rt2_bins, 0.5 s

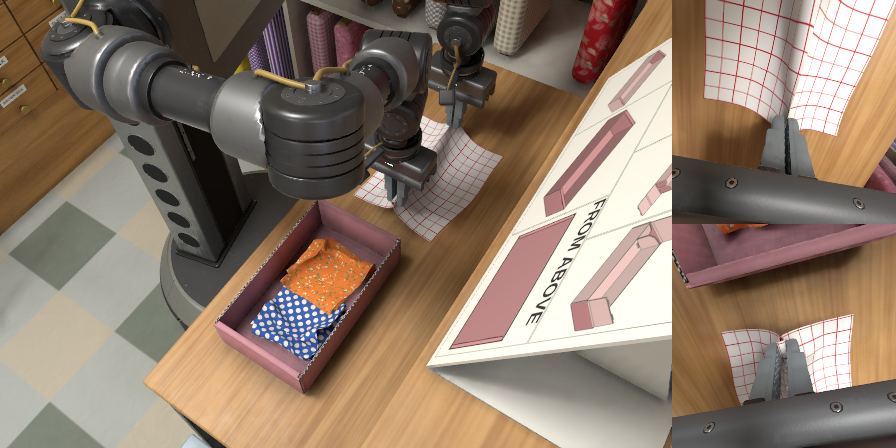R 445 -127 53, 0 0 -100, -98 21 0, 8. L 485 68 51, 0 0 -100, -98 21 0, 2. Base. Camera 647 -710 887, -27 49 -83, 92 38 -8

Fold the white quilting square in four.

0 134 127 150 128 128 128 246 135 127 151 128 128 128 253 128 128 128
